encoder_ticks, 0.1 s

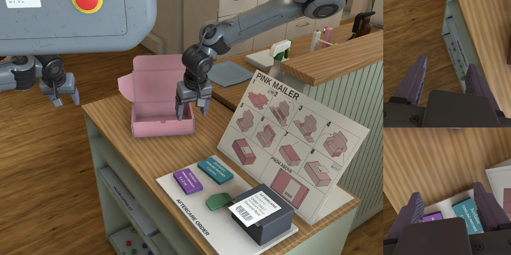R joints 38 67 -89 122 -37 -46 106, 300 -271 173, 26 5 -97, 23 -97 2, 71. L joints 2 32 -50 113 7 -70 48, 402 123 187, 50 -3 -87, -5 -100 0, 56. Torso joints 708. Base. Camera -698 -139 801, 82 -11 -56, -13 -99 1
2485,2813,1036,3440,1630,1522,3256,71,2071,2417,1476,3337,2127,1248,2596,56,708,0,0,2048

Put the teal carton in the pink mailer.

2441,2870,1000,3443,1735,1564,3097,71,2072,2418,1474,3337,2128,1248,2596,56,708,0,0,2048
